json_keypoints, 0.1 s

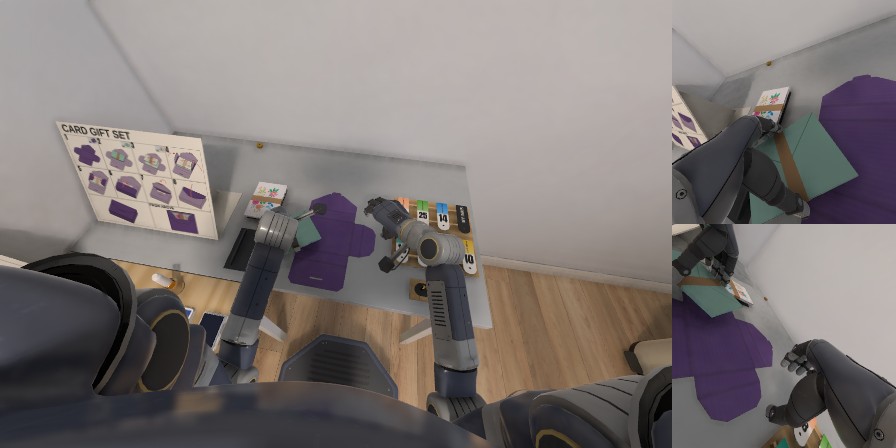R 483 -39 75, 36 15 -92, 66 65 37, 60, tips 15 9 124, 21 84 125, 4 85 125, -12 86 121, -27 87 109. L 423 208 54, 7 -7 -100, -79 -61 -1, 96, tips 15 15 122, 21 -108 123, 4 -108 124, -12 -109 120, -28 -101 104. Base. Head 10 57. Camera 101 12 643, 53 9 -84, 17 -98 0
{"right": {"points": [439.4, -57.2, 185.6, 456.1, -64.8, 60.3, 509.4, -12.5, 90.1], "thumb": [15.0, 9.3, 124.4], "index": [20.7, 84.4, 125.1], "middle": [4.2, 84.9, 125.0], "ring": [-12.2, 85.9, 121.2], "little": [-27.3, 87.3, 109.5]}, "left": {"points": [415.0, 216.9, 173.7, 377.2, 172.8, 53.8, 468.8, 244.0, 54.8], "thumb": [14.8, 14.9, 121.9], "index": [21.4, -107.8, 123.2], "middle": [4.1, -108.1, 124.4], "ring": [-12.3, -108.5, 120.4], "little": [-28.0, -101.3, 103.9]}, "base": [0.0, 0.0, 0.000], "head": [0.175, 0.996]}

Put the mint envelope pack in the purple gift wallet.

{"right": {"points": [439.5, -57.2, 185.6, 456.2, -64.8, 60.4, 509.5, -12.4, 90.1], "thumb": [15.1, 9.0, 124.4], "index": [20.7, 84.2, 125.0], "middle": [4.2, 85.1, 125.0], "ring": [-12.2, 85.7, 121.2], "little": [-27.2, 87.5, 109.7]}, "left": {"points": [424.9, 197.9, 174.1, 381.9, 159.9, 54.5, 481.0, 214.6, 55.0], "thumb": [14.1, -3.3, 125.9], "index": [21.1, -96.9, 126.4], "middle": [4.1, -101.2, 125.4], "ring": [-11.8, -107.0, 120.5], "little": [-27.8, -101.3, 104.1]}}
